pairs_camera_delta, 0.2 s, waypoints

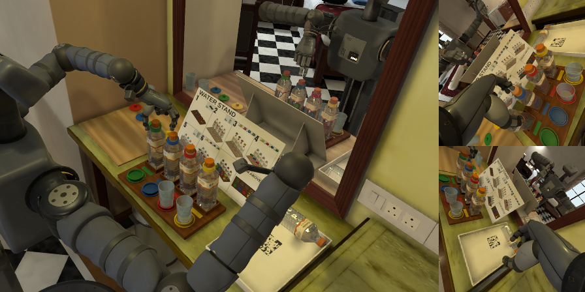R 129 135 904, -8 78 62, 18 -60 78, 24, tips 15 20 124, 15 74 126, 6 44 74, -10 40 66, -22 39 60. L -193 -64 1217, -8 78 62, -97 7 -21, 62, tips 15 -8 124, 24 -86 126, 6 -85 126, -10 -40 66, -21 -39 60. Base. Camera 966, 7 -78 -62

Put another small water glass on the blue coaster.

R: position x=+0 y=-1 z=+0 grip=+1 thumb thumb_x=+0 thumb_y=+1 thumb_z=+0 index index_x=+0 index_y=+0 index_z=-1 middle middle_x=+0 middle_y=+0 middle_z=+0 ring ring_x=+0 ring_y=+0 ring_z=+0 little little_x=+0 little_y=+0 little_z=+0 | L: position x=-9 y=-32 z=+43 rotation rx=+0.1 ry=+0.8 rz=+0.8 grip=+1 thumb thumb_x=+0 thumb_y=+0 thumb_z=+0 index index_x=+0 index_y=+0 index_z=+0 middle middle_x=+0 middle_y=+0 middle_z=+0 ring ring_x=+0 ring_y=+0 ring_z=+0 little little_x=+0 little_y=+0 little_z=+0 | base forward=+0 left=+0 turn_left=+0.0
